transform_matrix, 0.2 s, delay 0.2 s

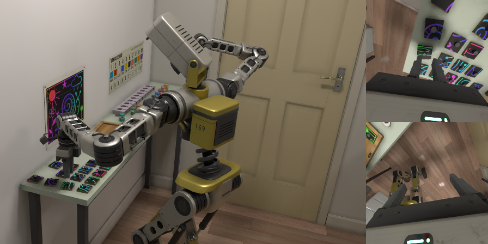R 269 -300 257, 0 0 -100, 0 -100 0, 110. L 248 452 60, 0 -1 -100, 55 -83 0, 26. Base. Camera -942 1292 904, 57 -72 -39, -76 -65 9
right matrix: 1.000 -0.001 0.000 0.269 -0.001 -1.000 0.000 -0.300 0.000 0.000 -1.000 0.257; gripper: 0.110
left matrix: 0.834 0.552 -0.001 0.248 0.552 -0.834 -0.006 0.452 -0.004 0.005 -1.000 0.060; gripper: 0.026
base: 0.000 0.000 0.000

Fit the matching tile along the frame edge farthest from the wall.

left matrix: 0.826 0.564 -0.001 0.244 0.564 -0.826 -0.004 0.460 -0.003 0.003 -1.000 0.041
